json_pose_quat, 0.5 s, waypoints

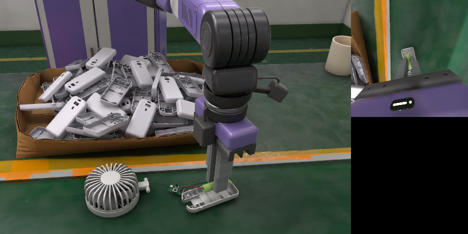R 586 536 40, 0 0 -100, 82 58 0, 13. Camera 1018 536 471, -81 -14 -57, -18 98 2
{"arm": {"position": [0.586, 0.536, 0.040], "rotation": [0.001, -0.460, -0.888, -0.002], "gripper": 0.013}}

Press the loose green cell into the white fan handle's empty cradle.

{"arm": {"position": [0.586, 0.538, 0.026], "gripper": 0.007}}
